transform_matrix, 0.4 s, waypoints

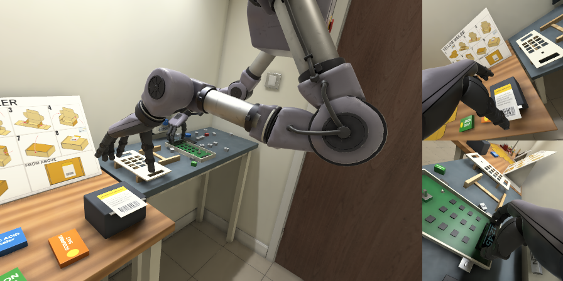R 499 -271 39, 0 0 -100, 21 98 0, 62, tips 14 8 124, 24 85 125, 5 85 125, -12 43 56, -28 40 50. L 260 300 188, 0 0 -100, -100 0 0, 96, tips 15 12 123, 26 -105 124, 5 -106 125, -16 -106 122, -40 -102 103. Base. Camera -111 688 443, 38 -87 -32, -89 -43 13
right matrix: -0.979 0.205 -0.002 0.499 0.205 0.979 -0.004 -0.271 0.001 -0.004 -1.000 0.039; gripper: 0.062; thumb: 0.014 0.008 0.124; index: 0.024 0.085 0.125; middle: 0.005 0.085 0.125; ring: -0.012 0.043 0.056; little: -0.028 0.040 0.050
left matrix: 0.000 -1.000 0.000 0.260 -1.000 0.000 0.001 0.300 -0.001 0.000 -1.000 0.188; gripper: 0.096; thumb: 0.015 0.012 0.123; index: 0.026 -0.105 0.124; middle: 0.005 -0.106 0.125; ring: -0.016 -0.106 0.122; little: -0.040 -0.102 0.103
base: 0.000 0.000 0.000

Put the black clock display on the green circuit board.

right matrix: -0.978 0.208 -0.001 0.500 0.208 0.978 -0.004 -0.271 0.000 -0.004 -1.000 0.037; gripper: 0.047; thumb: 0.016 0.017 0.124; index: 0.024 0.079 0.125; middle: 0.005 0.082 0.125; little: -0.027 0.040 0.051
left matrix: 0.000 -1.000 -0.001 0.260 -1.000 0.000 0.000 0.300 0.000 0.001 -1.000 0.188
